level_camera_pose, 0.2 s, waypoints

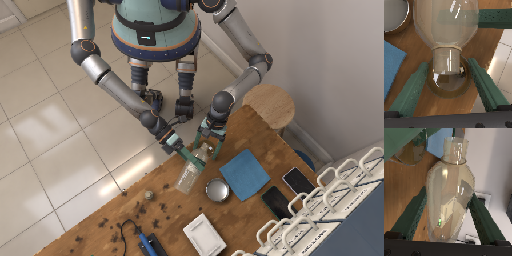R 28 792 194, 70 34 -63, 23 -94 -26, 62. L 56 846 264, -21 87 -44, -91 0 42, 66. Camera 864, 1 92 39, 100 -1 0
R507698299570534437523406474062 L514712316479587456409500542066

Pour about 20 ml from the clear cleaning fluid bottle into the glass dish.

R507698299566533433531406484050 L514712316479587456409500542057
